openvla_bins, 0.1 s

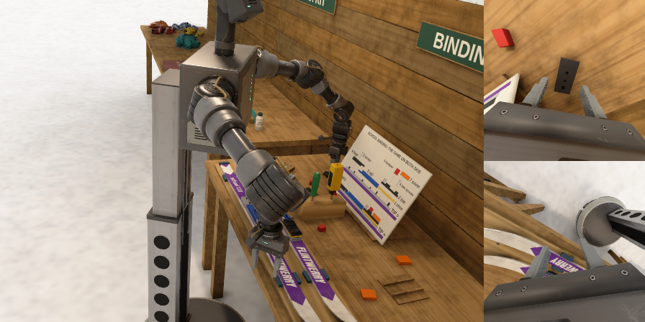R 69 317 1381, -8 90 44, -88 -27 40, 58. L 436 28 2208, -8 90 44, 48 -35 80, 62. Base. Camera 1836, 8 -90 -44

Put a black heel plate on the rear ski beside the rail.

128 128 128 128 128 128 134 127 132 131 128 128 128 143 128 128 128
